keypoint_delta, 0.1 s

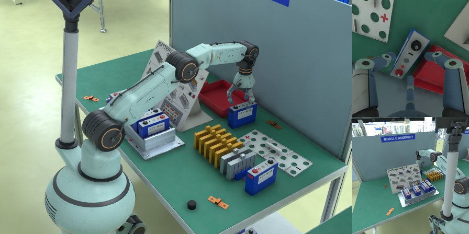R 302 1038 1664, 0 100 0, -49 0 87, 71, tips 0 -43 146, 37 22 146, -38 22 146. Base. Camera 1153, 0 56 83, 100 0 0

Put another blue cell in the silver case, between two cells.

R500517500493499512507499488t500505500i495497499m506496500 B500500500
